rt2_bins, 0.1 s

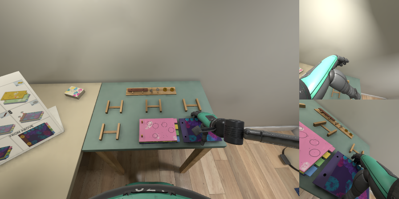R 375 -225 15, 2 4 -100, 100 6 2, 96, tips 16 -25 116, 21 120 115, 4 106 125, -12 107 121, -28 103 103. L 465 58 530, 24 -82 -51, -92 -35 14, 96, tips 15 12 123, 21 -106 124, 4 -106 125, -13 -107 122, -28 -104 102. Base. Head 0 48. Camera 98 0 565, 64 0 -77, 0 -100 0

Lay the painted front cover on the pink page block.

0 128 128 128 128 128 128 0 128 132 129 128 126 129 128 127 128 128 128 128 128 128 128 128 128 128 128 128 128 0 128 128 128 128 128 128 128 128 128 128 128 128 128 128 128 128 128 128 128 128
